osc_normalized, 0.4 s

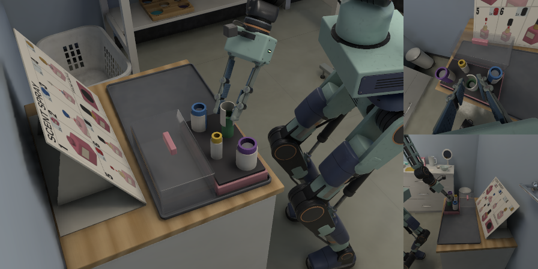R 415 195 121, 40 45 -80, 74 -67 0, 34. Camera 560 975 803, -7 -72 -69, -99 13 -3

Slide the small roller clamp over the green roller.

[0.003, -0.001, -0.210, 0.000, 0.000, 0.000, 0.55]
